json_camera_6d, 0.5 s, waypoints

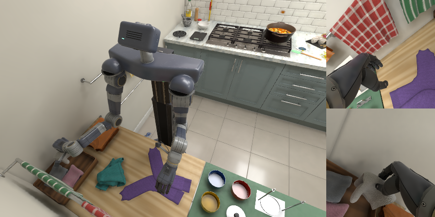R -658 269 1064, -33 47 82, -84 -55 -2, 6, tips 15 34 124, 22 55 126, 5 56 127, -13 49 122, -28 49 110. L -2 390 853, -4 77 64, 51 -53 67, 47, tips 15 -16 125, 21 -78 125, 4 -78 125, -13 -78 122, -28 -80 109. Base. Camera 1899, -6 -66 -75
{"right": {"position": [-0.658, 0.269, 1.064], "rotation": [-0.436, 0.692, -0.575, -0.837, -0.546, -0.023], "gripper": 0.006, "thumb": [0.015, 0.034, 0.124], "index": [0.022, 0.055, 0.126], "middle": [0.005, 0.056, 0.127], "ring": [-0.013, 0.049, 0.122], "little": [-0.028, 0.049, 0.110]}, "left": {"position": [-0.002, 0.390, 0.853], "rotation": [-0.859, -0.354, 0.371, 0.511, -0.533, 0.674], "gripper": 0.047, "thumb": [0.015, -0.016, 0.125], "index": [0.021, -0.078, 0.125], "middle": [0.004, -0.078, 0.125], "ring": [-0.013, -0.078, 0.122], "little": [-0.028, -0.080, 0.109]}, "base": [0.000, 0.000, 0.000]}

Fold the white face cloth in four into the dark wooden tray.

{"right": {"position": [-0.692, 0.279, 1.105], "rotation": [-0.436, 0.690, -0.578, -0.823, -0.565, -0.053], "gripper": 0.001, "thumb": [0.018, 0.057, 0.116], "index": [0.020, 0.041, 0.120], "middle": [0.005, 0.046, 0.122], "ring": [-0.013, 0.048, 0.121], "little": [-0.028, 0.049, 0.110]}, "left": {"position": [-0.002, 0.391, 0.853], "rotation": [-0.859, -0.354, 0.370, 0.511, -0.533, 0.674], "gripper": 0.047, "thumb": [0.015, -0.015, 0.124], "index": [0.021, -0.078, 0.125], "middle": [0.004, -0.078, 0.125], "ring": [-0.012, -0.078, 0.121], "little": [-0.028, -0.080, 0.109]}, "base": [0.000, 0.000, 0.000]}
